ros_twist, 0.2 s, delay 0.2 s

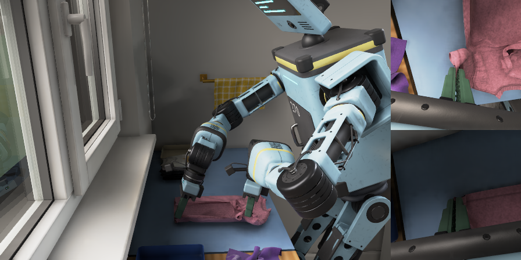R 523 123 801, 39 15 -91, 6 -99 -13, 3. L 300 170 827, 16 -6 -99, -35 -94 0, 4. Base. Camera 474 1174 1416, -1 -95 -30, -100 2 -3

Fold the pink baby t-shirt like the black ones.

right_twist: {linear: {x: 0.004, y: -0.057, z: 0.025}, angular: {x: 0.28, y: 0.14, z: 0.07}}
right_gripper: {position: 0.000}
left_twist: {linear: {x: 0.001, y: -0.110, z: 0.052}, angular: {x: 0.17, y: 0.04, z: 0.57}}
left_gripper: {position: 0.000}
cmd_vel: {linear: {x: 0.000, y: 0.000}, angular: {z: 0.00}}
